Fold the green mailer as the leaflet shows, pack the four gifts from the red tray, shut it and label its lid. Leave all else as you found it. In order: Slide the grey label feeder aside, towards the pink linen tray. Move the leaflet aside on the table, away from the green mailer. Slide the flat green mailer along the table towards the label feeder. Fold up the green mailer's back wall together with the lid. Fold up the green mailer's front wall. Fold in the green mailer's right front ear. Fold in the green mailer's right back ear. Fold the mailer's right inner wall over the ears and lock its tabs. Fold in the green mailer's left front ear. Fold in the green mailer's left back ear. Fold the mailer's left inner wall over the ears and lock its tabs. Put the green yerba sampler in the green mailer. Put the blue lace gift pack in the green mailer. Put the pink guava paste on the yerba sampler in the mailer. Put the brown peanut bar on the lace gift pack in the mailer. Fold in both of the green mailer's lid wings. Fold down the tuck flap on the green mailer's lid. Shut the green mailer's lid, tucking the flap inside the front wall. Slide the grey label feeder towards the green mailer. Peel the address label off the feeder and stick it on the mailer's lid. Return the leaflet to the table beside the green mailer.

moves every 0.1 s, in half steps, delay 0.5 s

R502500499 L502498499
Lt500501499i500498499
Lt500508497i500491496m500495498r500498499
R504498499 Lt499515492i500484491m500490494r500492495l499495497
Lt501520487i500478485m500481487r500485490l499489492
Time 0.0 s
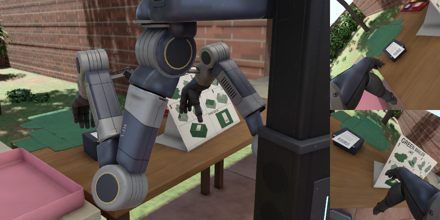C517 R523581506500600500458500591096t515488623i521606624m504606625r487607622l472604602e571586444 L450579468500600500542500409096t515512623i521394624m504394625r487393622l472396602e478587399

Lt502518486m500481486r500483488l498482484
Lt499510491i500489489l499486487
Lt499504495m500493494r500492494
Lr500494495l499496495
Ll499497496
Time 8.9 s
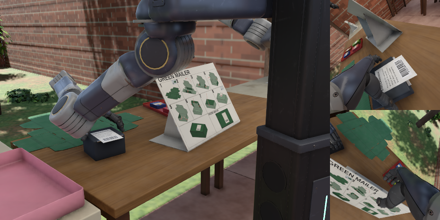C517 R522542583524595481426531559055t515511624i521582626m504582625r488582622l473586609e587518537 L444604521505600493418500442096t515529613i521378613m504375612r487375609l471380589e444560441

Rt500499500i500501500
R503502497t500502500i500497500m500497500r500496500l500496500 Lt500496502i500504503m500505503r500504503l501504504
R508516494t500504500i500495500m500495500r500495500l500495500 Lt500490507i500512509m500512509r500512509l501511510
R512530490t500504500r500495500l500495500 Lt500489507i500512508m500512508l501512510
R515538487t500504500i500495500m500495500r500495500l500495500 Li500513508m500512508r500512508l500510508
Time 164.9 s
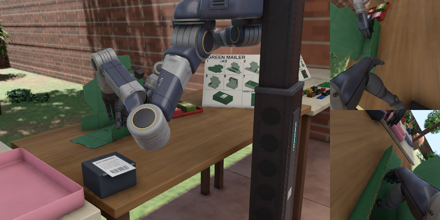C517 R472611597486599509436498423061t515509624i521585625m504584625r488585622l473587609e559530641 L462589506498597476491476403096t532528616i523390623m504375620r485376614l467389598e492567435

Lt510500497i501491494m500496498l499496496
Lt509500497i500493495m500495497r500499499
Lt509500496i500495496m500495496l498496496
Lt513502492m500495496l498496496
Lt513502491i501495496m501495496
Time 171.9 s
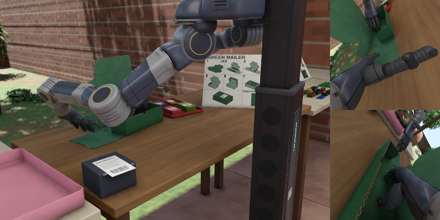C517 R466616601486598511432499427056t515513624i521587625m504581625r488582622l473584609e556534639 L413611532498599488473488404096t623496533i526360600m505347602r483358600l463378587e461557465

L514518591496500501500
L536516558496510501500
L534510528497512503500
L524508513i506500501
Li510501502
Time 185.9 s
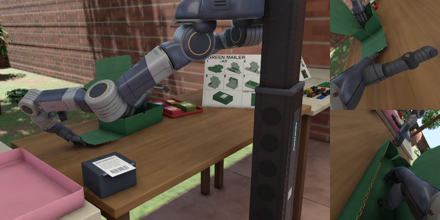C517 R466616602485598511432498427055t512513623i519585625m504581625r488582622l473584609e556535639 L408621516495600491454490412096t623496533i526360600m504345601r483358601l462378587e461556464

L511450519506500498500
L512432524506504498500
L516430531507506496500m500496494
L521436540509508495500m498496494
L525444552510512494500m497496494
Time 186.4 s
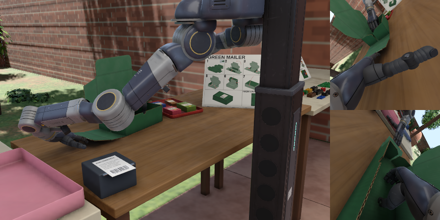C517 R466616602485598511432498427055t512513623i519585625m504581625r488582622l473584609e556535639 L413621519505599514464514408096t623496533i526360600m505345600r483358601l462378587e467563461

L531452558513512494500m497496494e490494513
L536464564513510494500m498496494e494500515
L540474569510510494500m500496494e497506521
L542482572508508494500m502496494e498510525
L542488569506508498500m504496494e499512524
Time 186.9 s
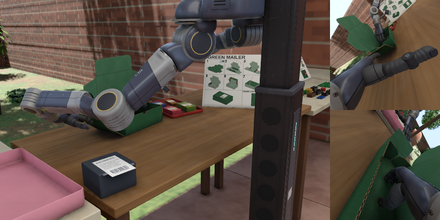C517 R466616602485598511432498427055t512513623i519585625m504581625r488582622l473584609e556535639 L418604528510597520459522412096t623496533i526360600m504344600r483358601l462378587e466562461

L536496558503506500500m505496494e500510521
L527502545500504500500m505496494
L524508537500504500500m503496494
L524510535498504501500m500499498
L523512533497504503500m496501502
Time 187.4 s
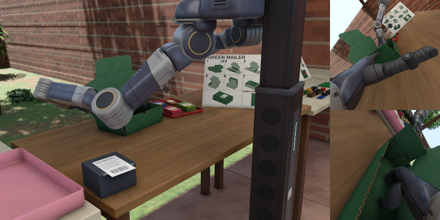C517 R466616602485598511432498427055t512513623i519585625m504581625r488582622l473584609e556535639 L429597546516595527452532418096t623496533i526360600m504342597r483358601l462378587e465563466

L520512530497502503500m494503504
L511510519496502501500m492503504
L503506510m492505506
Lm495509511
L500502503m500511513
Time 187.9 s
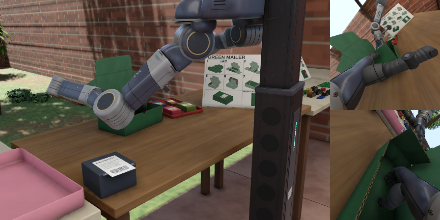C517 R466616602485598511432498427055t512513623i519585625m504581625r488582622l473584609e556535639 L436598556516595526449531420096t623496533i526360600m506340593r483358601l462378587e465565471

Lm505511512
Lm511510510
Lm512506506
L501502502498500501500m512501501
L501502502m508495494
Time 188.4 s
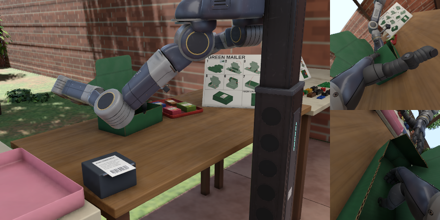C517 R466616602485598511432498427055t512513623i519585625m504581625r488582622l473584609e556535639 L438599559516595525448530420096t623496533i526360600m499346601r483358601l462378587e465565472

Lm502492491
L509498514t490511533i495538523m492543518r505543521l508518516
L526488533497500503500t468516561i495547525m491557521r505547521l510526520
L537484550493500504500t440514575m493553518l508523516e492492512
L541488555491500505500t414501559i498521505r501517502e487488519
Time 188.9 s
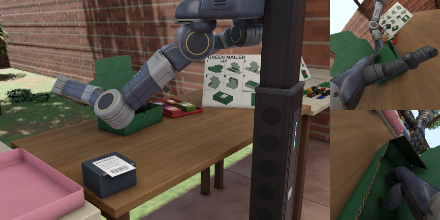C517 R466616602485598511432498427055t512513623i519585625m504581625r488582622l473584609e556535639 L438599559516595525449530419096t623496533i526360600m512351607r483358601l462378587e465565472

L536500548490500506500t420490533i499508501m500513501r500505500
L528516539488500508500r500504500l501504502
L518530527488500508500t478490502m500500501
L510538515491500505500t495493502i500506500m500501500r500502500
L504536507495500504500t500481502i500512501m500506500
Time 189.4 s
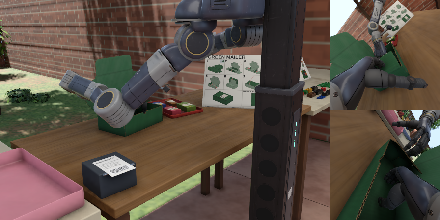C517 R466616602485598511432498427055t512513623i519585625m504581625r488582622l473584609e556535639 L444597566515596523448527419094t581513602i522404625m504403625r487404622l472403606e464565474

L501522504497500503500t501471499i500516500m500509499
Lt501478499i500510500m500506500
Lt499512498i500492499m500495500
Lt499518498i500488499m500492500
Lt499520498i500487499m500492500
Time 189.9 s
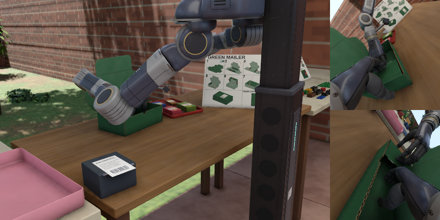C517 R466616602485598511432498427055t512513623i519585625m504581625r488582622l473584609e556535639 L449603573509599514447517417067t515495626i521414625m504411625r487409622l472407608e463565479

Lt500507499m500495500
Lt501500500i500500501
Lt500497501i500503501m500499501
Lm500501501
Lt500495500i500503500m500503501r500503500l500506501
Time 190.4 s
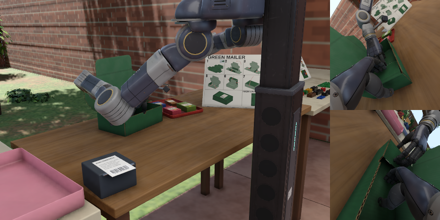C517 R466616602485598511432498427055t512513623i519585625m504581625r488582622l473584609e556535639 L449604573509599513447516417073t515497624i521409625m504409625r487409622l473407608e463565480

L498508501494500502500t500489500i500511500m500512500r500512500l500515501
L498514501490500506500r500512500l500514501
L498516501488500508500t500489500i500499500m500503500r500512500l500511500
L497516500489500509500t500490500m500495500r500499500
L497516500491502508500t500499500i500502500m500501500r500501500l500497500
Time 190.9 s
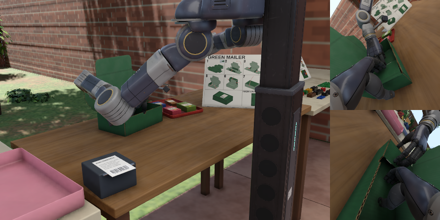C517 R466616602485598511432498427055t512513623i519585625m504581625r488582622l473584609e556535639 L449604573509599513447516417073t515496625i521409626m504407626r487410622l473409608e463565480

L497516500491502508500t500498499i500509499m500505499r500501500
L496516501491504508500r500501500
L496514501492506509500t500496499i500507499m500505499r500501500l500501500
L496514501494506508500t500496500i500506500m500504500r500501500l500503500
L496512501494508508500m500504500e491488508
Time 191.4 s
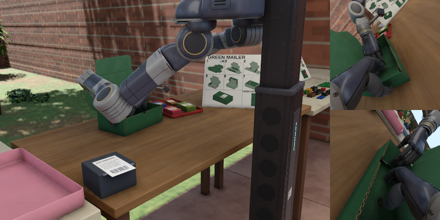C517 R466616602485598511432498427055t512513623i519585625m504581625r488582622l473584609e556535639 L449607573502600505446506416056t515482625i521411626m504411626r487419622l473425609e462563481

L496512498494510508500t500497500i500505500m500504500l500503500e489486509
L496512498494510508500t500497500i500504500m500503500r500501500l500503500
L496512498492508506500t500497500i500505500m500503500l500503500
L497510500494506505500t500497500m500503500l500503500
L498506501498504504500t500497500i500504500m500503500r500501500l500503500
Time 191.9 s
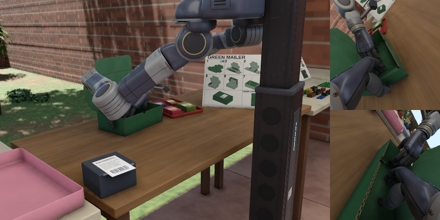C517 R466616602485598511432498427055t512513623i519585625m504581625r488582622l473584609e556535639 L448611573494600498441495419042t515479624i521423625m504420625r488420622l472423609e460561484

L497504500t500497500i500504500m500503500l500503500
Lt500497499i500504500
Lt500505500i500501500m500502500r500506500l500497500
Ll500497500
hold
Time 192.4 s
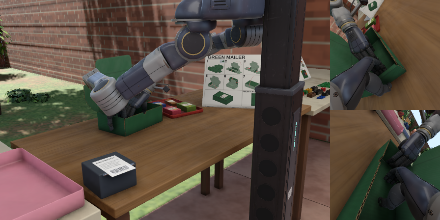C517 R466616602485598511432498427055t512513623i519585625m504581625r488582622l473584609e556535639 L447613572489599494436488424035t515475624i521426625m504424625r488421622l472426609e459559486

Lt500499501i500500501m500502501r500503500l500504500
L498502501498500501500i500500501m500504500r500505500l500505500
Lt500496500i500501500m500501500r500505500l500505500
L500502500497500503500t500495500i500501499m500499500r500505500l500505500
L500502500497500503500r500505500l500505500
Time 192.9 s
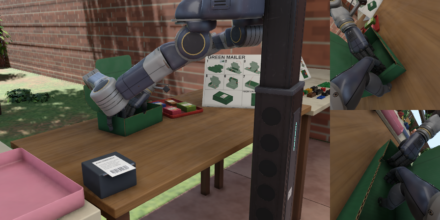C517 R466616602485598511432498427055t512513623i519585625m504581625r488582622l473584609e556535639 L447613572488599494436488424036t515478624i521427625m504427625r488427622l472426609e459559486

L500502500497500503500t500496500r500501500l501506500
L500502500497500503500t499496500l501506500
L500502500497500503500t499496500i500499500r500500499l500506500
L500502500497500503500l500505500
L500502500497500503500t501491497i500506499m500503499r500502499l500491500
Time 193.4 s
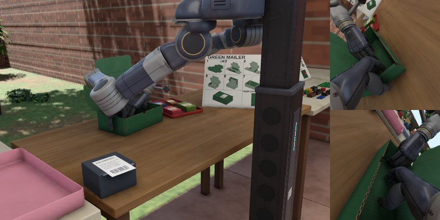C517 R466616602485598511432498427055t512513623i519585625m504581625r488582622l473584609e556535639 L447613572487599493436486424031t516473624i521427625m504428625r488432622l472432609e459559486

L500502500497500503500t503478492i499513497m500507498r500503499
L500502500497500503500t504468485i499519496m500511497r501505499
L500502500m500510497
L500502500500498503500t504469486i500517496m500510497l500502499
L501502502500498503500r500504499
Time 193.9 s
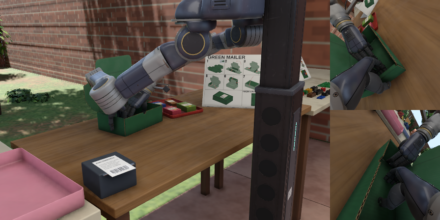C517 R466616602485598511432498427055t512513623i519585625m504581625r488582622l473584609e556535639 L447613572484598490437482425028t515469624i521426625m504427625r487431621l472439610e459558487

L504500505498500501500t504471487i500515496m500507498r500504499l500502500
Lm500506498r500504499l500501500
Li499513496m500506499
Lt504473487i499512496r500503500l500502500
Li499512496
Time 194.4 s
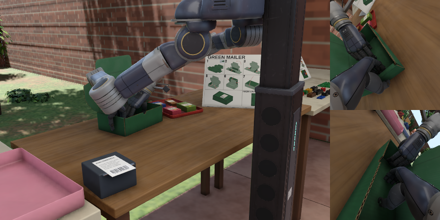C517 R466616602485598511432498427055t512513623i519585625m504581625r488582622l473584609e556535639 L446613571482598489438480424015t515463622i521433624m504434624r488435621l473432609e459558486

Lt505472487m501505499r500501500
Li500511497r500501500l500501500
L508498509503502497500r500502500l500501500
L505498506514502488500m500503499
L504496502523502481500t504473486l500501500
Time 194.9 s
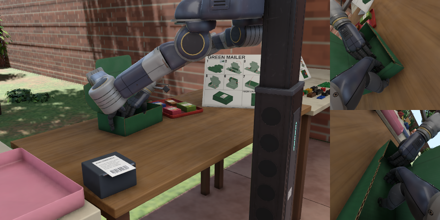C517 R466616602485598511432498427055t512512623i519584625m504581625r488582622l473584609e556535639 L445613570481597488438479425006t515460622i521438623m504438623r488439620l473434609e458557486

L502496499526502478500i499510496r500502500l500501500
L500494500523504481500t504474487r500503499
L503494503517502486500t504474487i499514495m500506498r500504499l500501500
L504494505512502490500r500505498
L503492503512502490500m500507497
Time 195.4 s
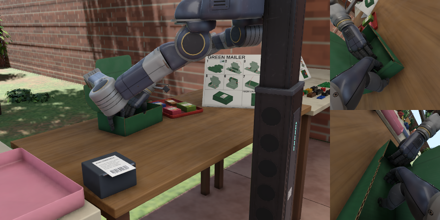C517 R466616602485598511432498427055t512512623i519584625m504581625r488582622l473584609e556535639 L445613570488599497436490424004t515459622i521439624m504439624r488440621l473435609e460560484

L503492503514500488500l500501500
L503492503515500487500r501506498
L501490502515502487500
L501490502515502487500l500501500e503502497
L500490503515502487500
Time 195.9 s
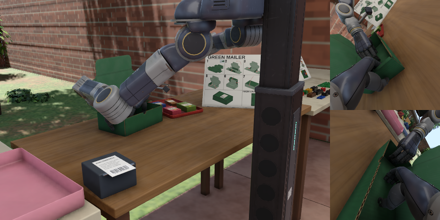C517 R466616602485598511432498427055t512513623i519585625m504581625r488582622l473584609e556535639 L445613570501599511435509425004t515457622i520438625m504439624r487439621l473436609e463564481

L498488501517500489500
L500488500517500489500
L500490500514500488500
L499490498512500490500i500513495m500504498r501506497
L497490497512500490500
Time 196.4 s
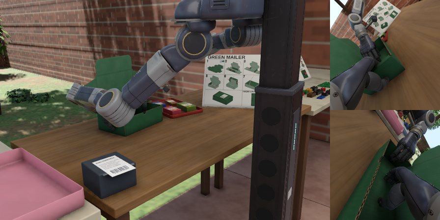C517 R466616602485598511432498427055t512513623i520585625m504581625r488582622l473584609e556535639 L445613570512597523435525428004t515457622i520439625m504439624r487439622l473437609e465566481

L497492497511502491500i500511496m500503499
hold
L497492497509500495500
Lt504470485m500502499r500504498
hold
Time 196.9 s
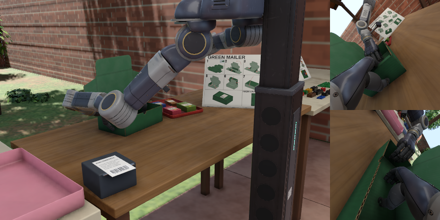C517 R466616602485598511432498427055t512513623i520585625m504581625r488582622l473584609e556535639 L445613570519593531437536431005t515460623i521440624m504440624r488441621l473437609e466568482

L497494497505500496500
L499494498494498505500
L501496502484498516500
L504498505477498522500t504470485i499512496m500504499
L505500506471496525500t504472486l500502500e482476497
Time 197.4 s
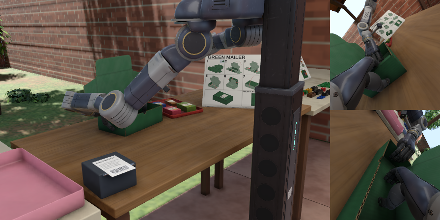C517 R466616602485598511432498427055t512513623i520586625m504581625r488582622l473584609e556535639 L445612570520593532437537431006t515461623i521440624m504441624r488441621l473437609e466568482

L506502508468496527500m501505498e477470504
L506506508468496527500t504472486i500513496m501506498e479470512
L505506506474496522500l500501500
L502508506480498517500m500505499l500501500
L503508503488500510500t504471485m500504499
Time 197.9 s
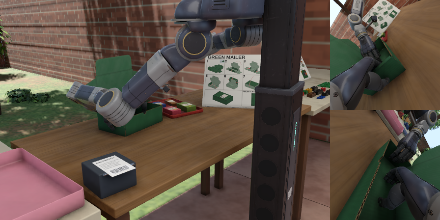C517 R466616602485598511432498427055t512513623i520585625m504581625r488582622l473584609e556535639 L445612570504599514435513425004t515458623i520439624m504439624r488440621l473438609e463564481

L500508500
hold
hold
R515520487 L509508482
R522510473 L517508462
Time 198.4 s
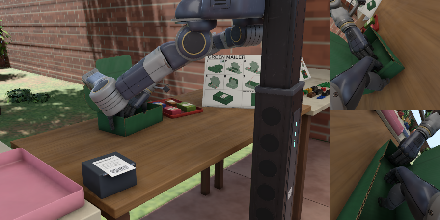C517 R466616602485598511432498427055t512513623i520585625m504581625r488582622l473584609e556535639 L446612570485599494436486424004t516460624i521441624m504441624r488442620l473439609e459559484

R528508458 L521508454
R530506451e493482501 L517508455
R523508462499500498500e492486499 L511508467
R513508481t504499501e493496498
L501508492
hold
